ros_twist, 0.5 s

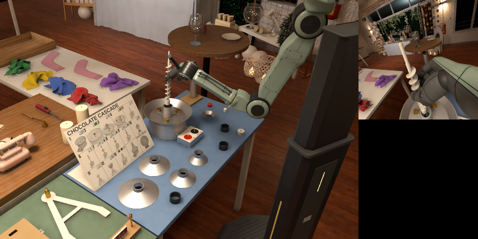R 600 313 337, 66 36 -66, 50 -87 1, 22, tips 20 34 148, 31 75 150, 8 74 150, -13 52 68. Base. Camera -770 996 1113, 73 -40 -56, -46 -89 3

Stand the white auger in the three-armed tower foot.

twist: {linear: {x: 0.000, y: 0.001, z: -0.029}, angular: {x: 0.00, y: 0.02, z: 0.00}}
gripper: {position: 0.007}
thumb: {thumb_x: 0.000, thumb_y: 0.000, thumb_z: 0.000}
index: {index_x: 0.000, index_y: 0.000, index_z: 0.000}
middle: {middle_x: 0.000, middle_y: 0.000, middle_z: 0.000}
ring: {ring_x: 0.000, ring_y: 0.000, ring_z: 0.000}
cmd_vel: {linear: {x: 0.000, y: 0.000}, angular: {z: 0.000}}
